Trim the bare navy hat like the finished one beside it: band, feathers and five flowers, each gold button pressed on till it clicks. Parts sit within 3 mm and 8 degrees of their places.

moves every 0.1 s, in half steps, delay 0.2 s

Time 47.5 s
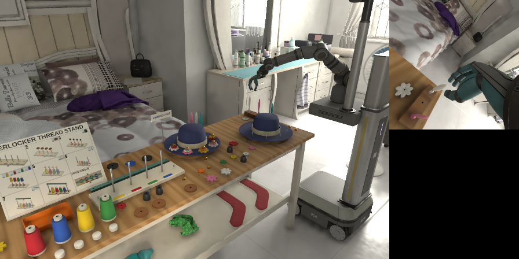C524 R596648752500600500441500580018t512524604i521555605m505554605e688580711

R494534519
hold
hold
hold
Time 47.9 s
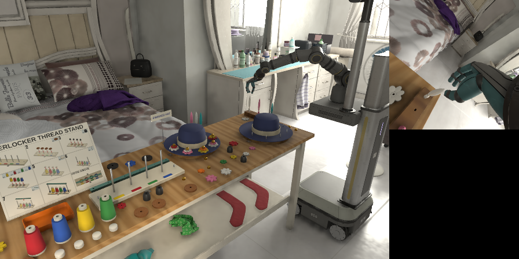C524 R594653755500600500441500580018t512524604i521555605m505554605e685584714

hold
R502514499
R501530496
R501548496
R501556498
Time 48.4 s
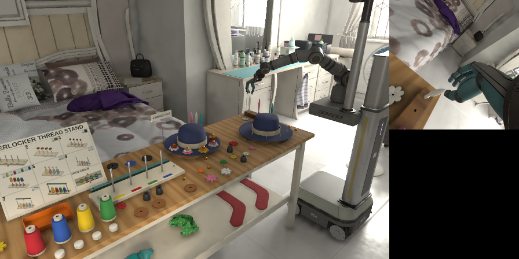C524 R594654755500600500441500580018t512524604i521555605m505554605e684585714

R502550501
R502540501
R502524501
hold
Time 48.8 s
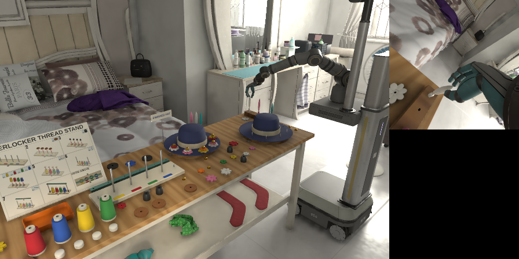C524 R594663754500600500441500580018t512524604i521555605m505554605e682588713

hold
hold
hold
Rt500504500i499495500m500496500
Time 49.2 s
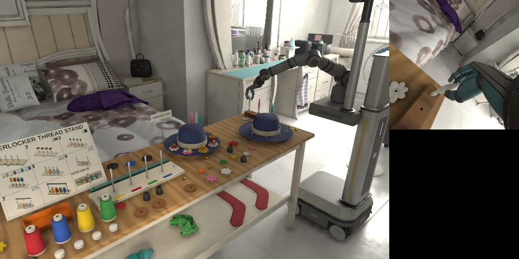C524 R594665754500600500441500580018t512524604i520555605m505554605e682589713

hold
Ri500495500m500496500
Rt500503500i500495500m500496500
Rt500503500i500495500m500496500
Rt500503500i500495500m500496500
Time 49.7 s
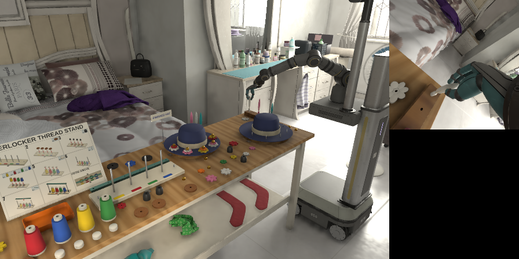C524 R594665754500600500441500580009t513528604i520549605m505550605e682589713

Rt500503500i500495500m500495500
Rt500503500i500496500m500495500
Rt500503500m500496500
Rt500501499m500500499
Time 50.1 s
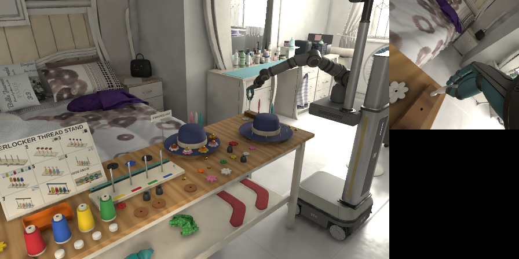C524 R594665754500600500441500580001t513531604i520544606m505544605e682589713

Rt501506498i499496498m500498498
Rt501511496i498494497m500496497
Rt501513495m500495497
hold
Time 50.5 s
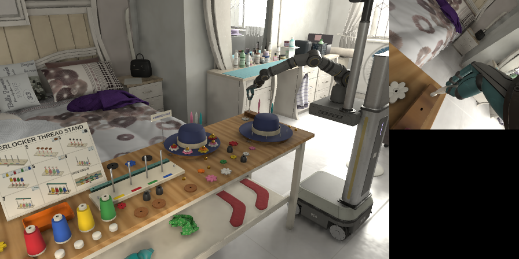C524 R594665754500600500441500580000t513532604i520542605m505544605e682589713

Rt502511496m499495498
Ri498494498
hold
hold
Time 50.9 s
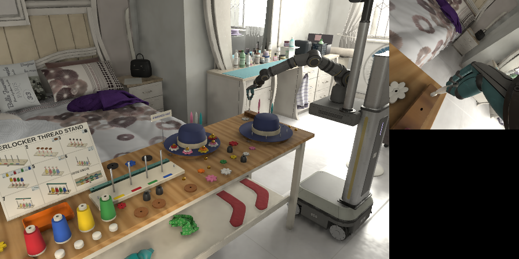C524 R594665754500600500441500580000t513533604i520543605m505544605e682589713

R500480500
R501458498
R501432482
R501418461
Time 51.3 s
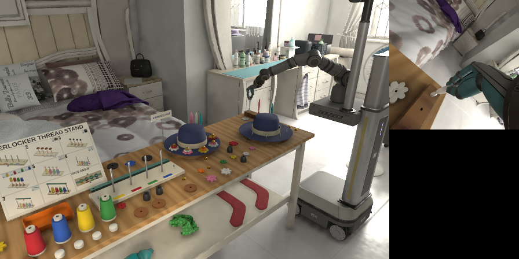C524 R594662754500600500441500580000t513533604i519543605m505543605e682588713

R501422427501500502500
R503436399
R507452379501502502500
R514462369501502502500
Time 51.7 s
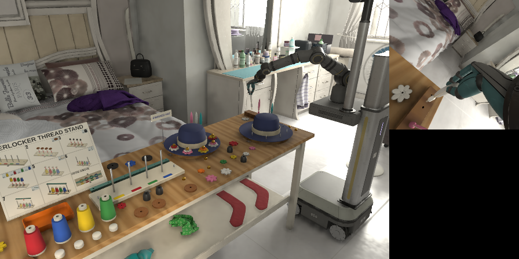C524 R594651745499600500440499580000t513533603i519543605m505543605e686583709

R523466367503502503500
R531466367503502503500
R543468371e547478435
R550468373501504502500
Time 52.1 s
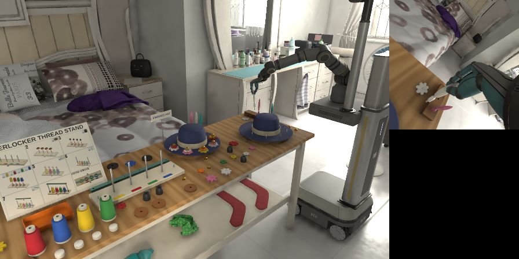C524 R597646725497600502441497581000t513533603i519543605m505543605e692579699

R559472378
R564478383503502503500
R558504403
R548532424502502501500
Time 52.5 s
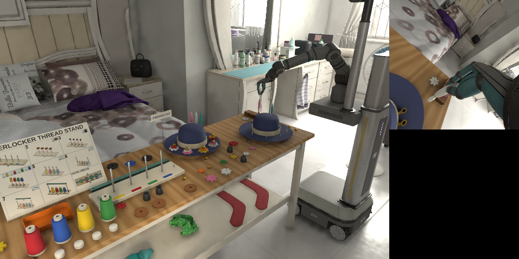C524 R605641705496600503443495582000t513533603i519543605m505543605e700575690

R531550453t500511496
R518552476
R509538492500500500500
hold
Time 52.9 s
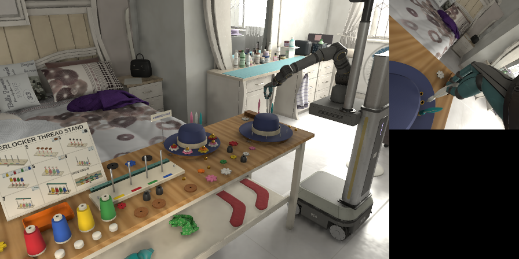C524 R611647696495600504443494582000t512533603i519543605m505544605e704575685

hold
hold
hold
R501500502503500503500
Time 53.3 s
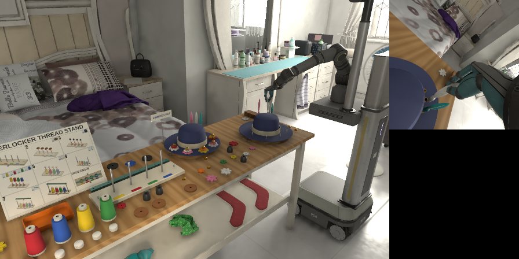C524 R612650695495600504443494582000t512533603i519543605m505544605e704576684

R501500502506500508500
R502502501507500511500
R502502501507500511500
hold
R501500502
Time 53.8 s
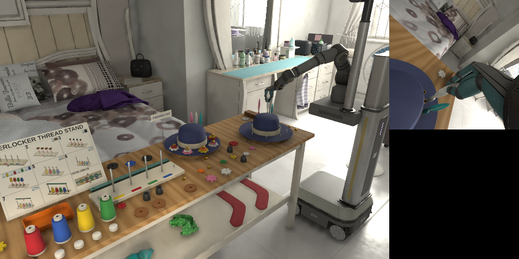C524 R612650695490599508444488582000t512533603i519543605m505544605e705577682

hold
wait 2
R501502502502500501500
R501506502
R501512502
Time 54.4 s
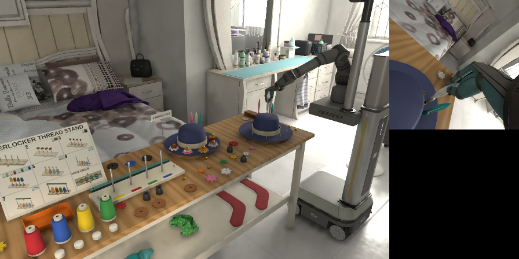C524 R612650695489599509444487582000t512533603i519543605m505544605e706577682

R501516502502500501500
R501518502
R501520502
R501522502
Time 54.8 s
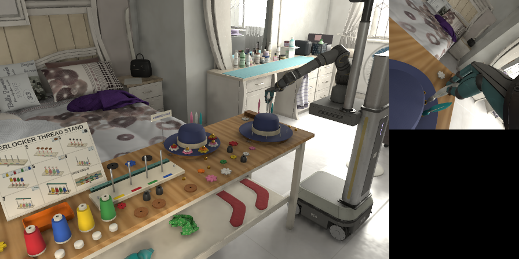C524 R612653695489599510444486581000t512533603i519543605m505544605e705578681

R501524502
R501524504
R501522504
hold
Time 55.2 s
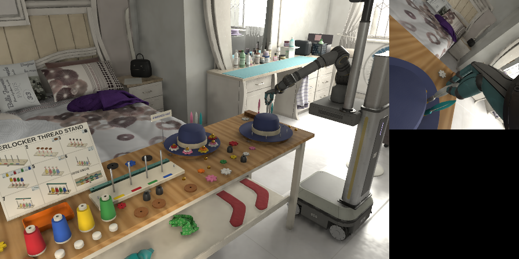C524 R612656695489599510444486581000t512533603i519543605m505544605e704580680

hold
R501502502
hold
hold
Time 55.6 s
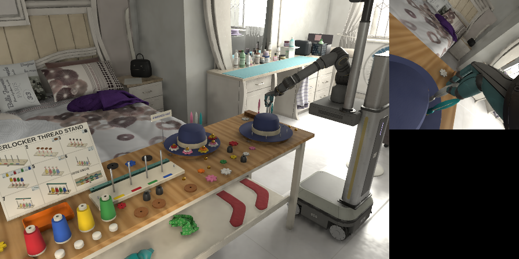C524 R612658695489599510444486581000t512533603i519543605m505544605e704580679

Rt501505499i500497499m500497499
Rt500499500i500499500m500499500
Ri500501500m500501500
Rt500499500i500502500m500502500
Rt500498500i500505501m500503500
Rt500498500i500505500m500503500
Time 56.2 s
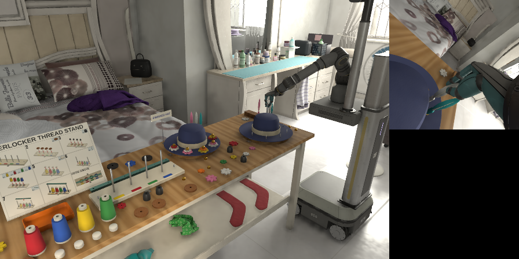C524 R612658695489599510444486581001t512530604i519542606m505545605e704580679

Rt500494500i501512499m500506500
Rt500495500i501510499m500506500
Rt501498500i501508499
Ri500503500
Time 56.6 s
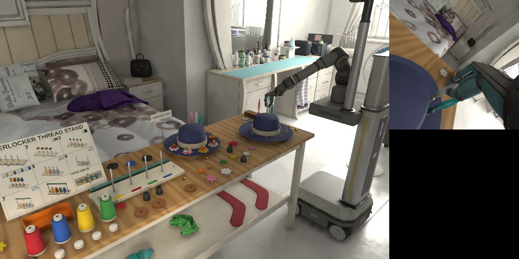C524 R612658695489599510444486581011t512526604i520550606m505550605e704580679

hold
hold
hold
hold
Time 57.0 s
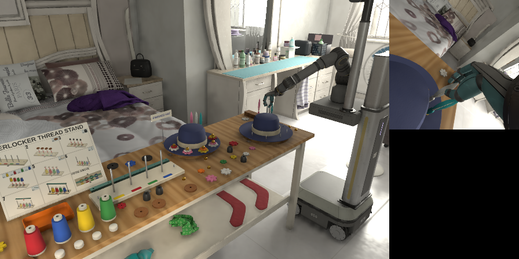C524 R612658695489599510444486581014t513526604i520553606m505553605e704580679

hold
hold
hold
hold
hold
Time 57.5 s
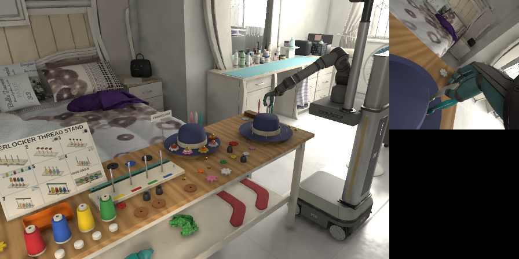C524 R612658695489599510444486581014t513526604i520553606m505553605e704580679

R501498502499496498500
R499498502497492497500
R499498502495488494500
R500498500493486494500
R500498500494486492500
R500498500493486494500
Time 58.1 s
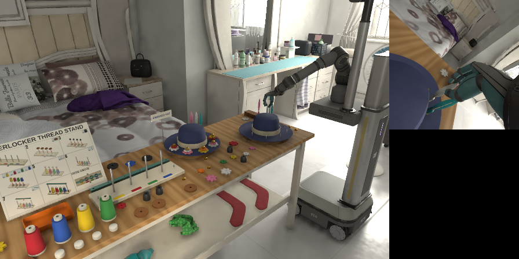C524 R612658695491599508440488579014t513526604i520553606m505553605e704579681

R499498502493488494500
R499498502495488494500
hold
hold
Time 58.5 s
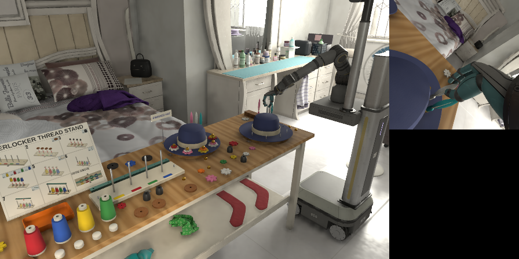C524 R612658695494600505434492575014t513526604i520553606m505553605e704577683

hold
Rt500501501i500497500m500497500
Rt500503501i500495500m500495500
Rt500504500i500494500
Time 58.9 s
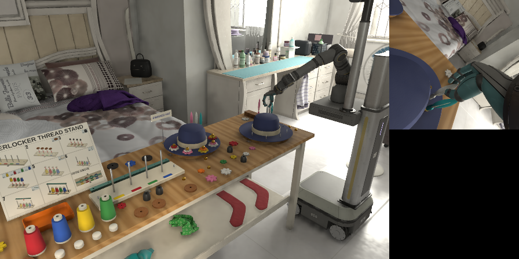C524 R612658695495600504432494573014t513526604i520553606m505553605e703577684

Rt500506500i500494500m500495500
Rt500505500i500494500m500495500
Rt500505500i500494500m500495500
Rt500505500m500496500
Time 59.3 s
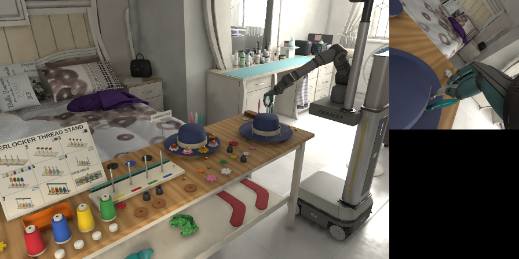C524 R612658695495600504432494573003t513531605i520546606m505547605e703577684

Rt500503499m500499499
Rt501508497i499497499m500498498
Rt501510496i499497499m500497498
Rt501511496m500495498
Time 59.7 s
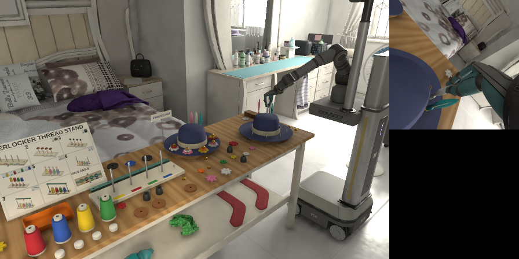C524 R612658695495600504432494573000t513532605i520542606m505544606e703577684

Ri499496499
hold
hold
R501498502500504500500
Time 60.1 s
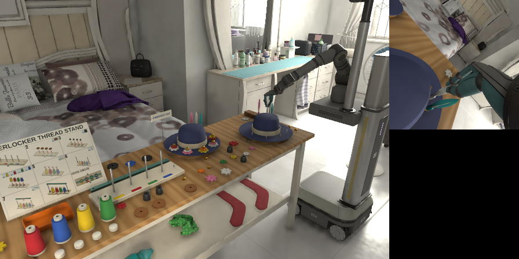C524 R612658695495600504432494573000t513533605i520543606m506544606e703577684

R501500502500510500500
R502500501498514499500
R502500501498518499500
R501498502500518500500
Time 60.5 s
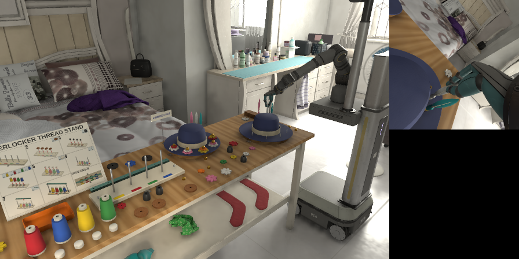C524 R612658695495600504434494575000t513533605i520543606m506544606e703577684

R501498502500518500500
R501500502500518500500
R501500502500516500500t501508498i499496499m499496498
Rt500503499i500499499m500499499
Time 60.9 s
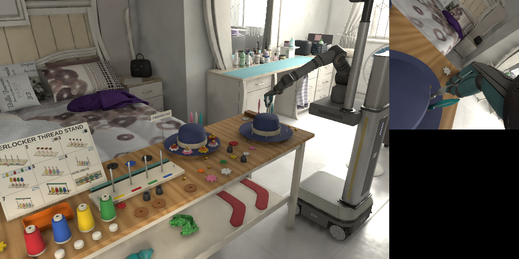C524 R612658695496600504441494581000t513533605i520543606m506544606e702579683

Rt500499500i500501500m500501500
Rt500499500m500502500
Rt500499500i500504501m500502500
Rt500498500i501507502m500503500
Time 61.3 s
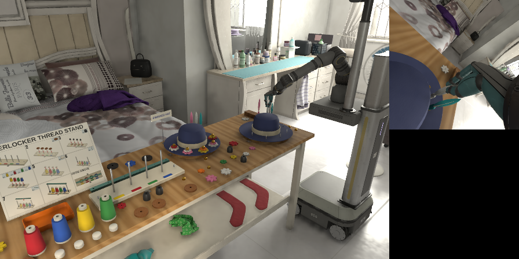C524 R612658695496600504446494584000t512531605i520542605m506545606e701580682

Rt501495499i500510500m500506500
Rt501494499i500512499m500506500
Rt500497500i500508499
Rt500499500i500504500
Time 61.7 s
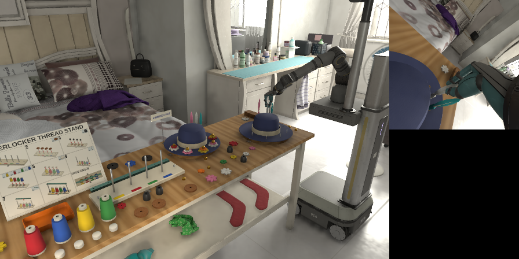C524 R612658695496600504446494584010t513527604i519549606m506550605e701580682

hold
Ri500499500
hold
hold
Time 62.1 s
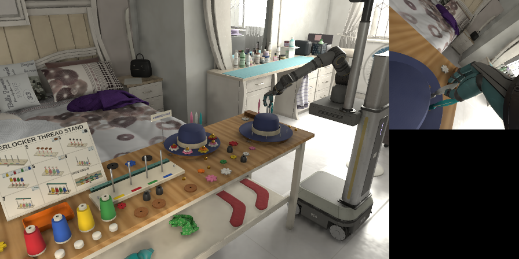C524 R612658695496600504446494584015t513526604i520554606m506552605e701580682

R501474504
R499452510t500498500i500502500m500502500
R497428537498498499500
R494424567
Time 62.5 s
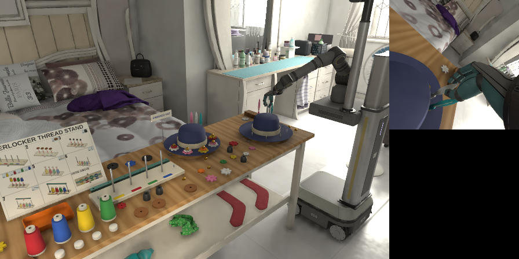C524 R612656695496600504446494584015t513525604i520553606m506553605e702579683

R491440606497496497500
R487464634495494496500
R486482650495492494500
R487496657495492494500
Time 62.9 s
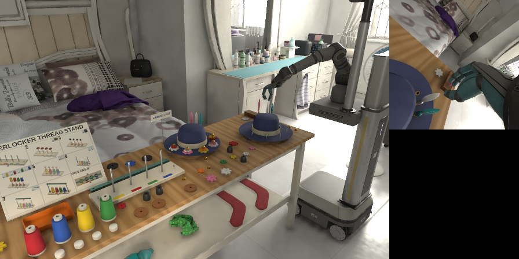C524 R611646705496600503445495583018t513524604i520555606m506554605e703573690

R487512647497492495500
R491530629497494497500
R493544592
R496550555498498499500
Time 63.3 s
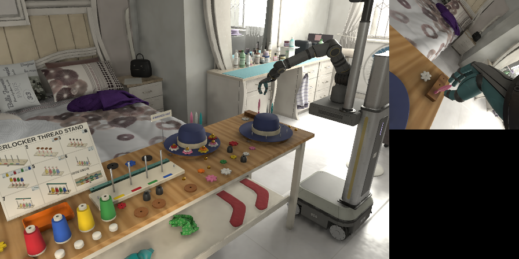C524 R608647730500600501441499581018t513524604i520555606m506554605e699572700

R498538527
hold
hold
hold
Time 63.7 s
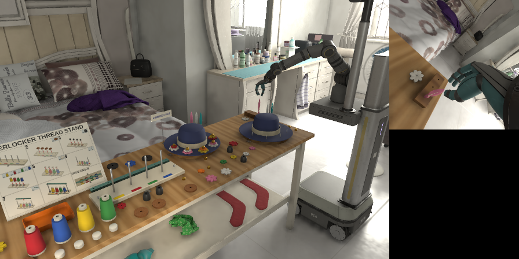C524 R608653737500600500440500580018t513524604i520555606m506554605e696574702

hold
R502514501
R501532498
R501548498
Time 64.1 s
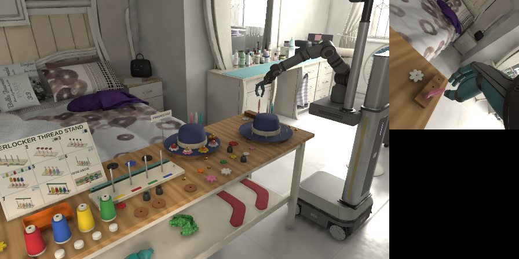C524 R608654737500600500440500580018t513524604i520555606m506554605e695574702

R501556498
R502550501
R502542501
hold
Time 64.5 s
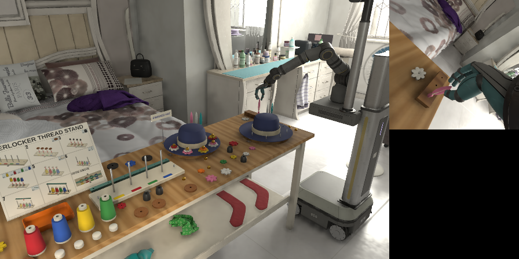C524 R608662736500600500440500580018t513524604i520555606m506554605e693577701

hold
R501504502
hold
hold
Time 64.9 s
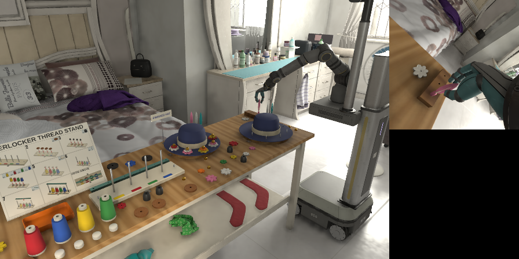C524 R608665736500600500440500580018t513524604i520555606m506554605e692578700

hold
Rt500503500i500496500m500497500
Rt500505500i500494500m500494500
Rt500505500i500494500
Rt500505500i500494500m500494500
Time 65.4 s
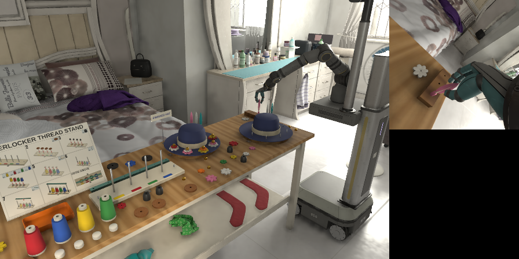C524 R608665736500600500440500580011t513527604i520551606m506551606e692579700

Rt500504500i500494500m500494500
Rt500504500i500493500m500494500
Rt500504500m500495499
hold
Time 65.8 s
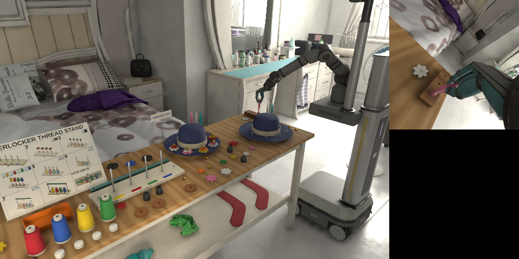C524 R608665736500600500440500580001t513531605i520545606m506545606e692579700

Rt500505498i499497498
Rt501510496i499495498m499496498
Rt502514494i498494497m499494496
hold
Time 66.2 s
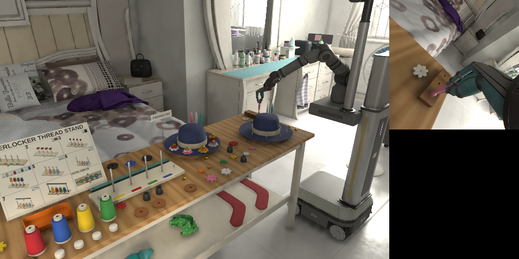C524 R608665736500600500440500580000t513532604i520543605m506543606e692579700

Ri498493497m499493496
Rm499493497
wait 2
R500480500
R501458496
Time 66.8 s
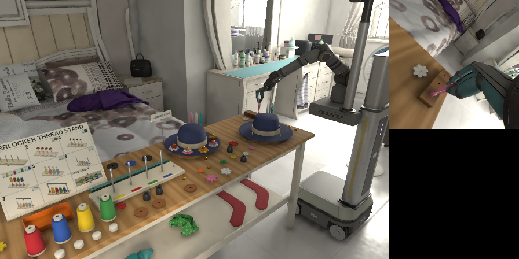C524 R608665736500600500440500580000t513533604i520543605m505543605e692579700

R499430483
R498412464501498502500
R495414434503498503500
R493426406505496504500
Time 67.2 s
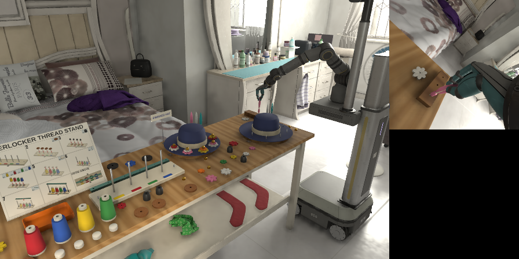C524 R608655733499600500440500580000t513533604i520543605m505543605e695575700

R491440384505496504500
R490448374505496506500
R491452370505496506500
R490462372505496506500
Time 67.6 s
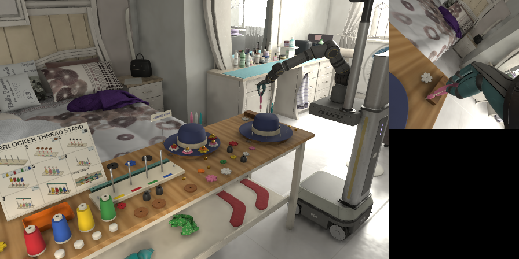C524 R606646719497600503439496579000t513533604i520543605m505543605e699573695

R491490389503496505500
R493522412503498505500
R496544444
R498548470
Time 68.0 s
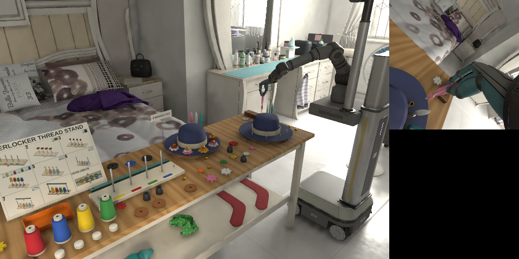C524 R605643700495600505437493578000t513533604i520543605m505543605e701576689

R499534489
R501520498
hold
hold
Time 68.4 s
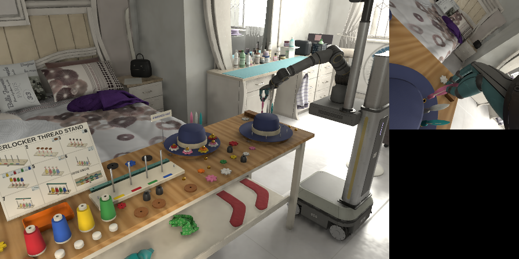C524 R604650696494600505437492578000t513533604i520543605m505543605e699579686

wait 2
R501500502501500498500
R501502502502500499500
R501504502503500497500t500513496
R502506501505498497500
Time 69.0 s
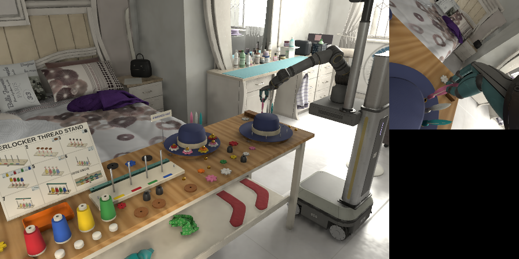C524 R604650696494600505437492578000t513533604i520543605m505543605e699579686

R502506501
R502508501
R501508502
R501510502
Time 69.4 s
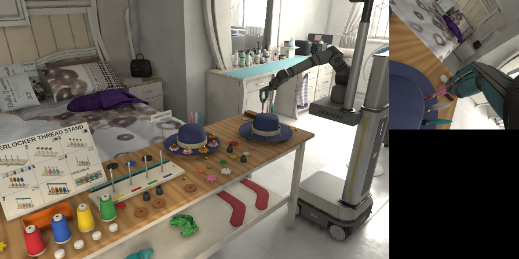C524 R605651696495600508437491577000t512533604i520543605m506543606e699580685

R501514502
R501518502
R501522502
R501524504
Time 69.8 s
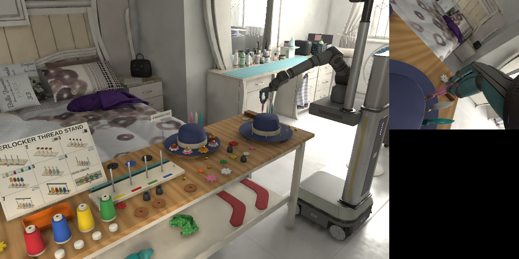C524 R605653696495600508437491577000t512533604i520543605m506543606e698581685

R501524504
R501522504
hold
hold
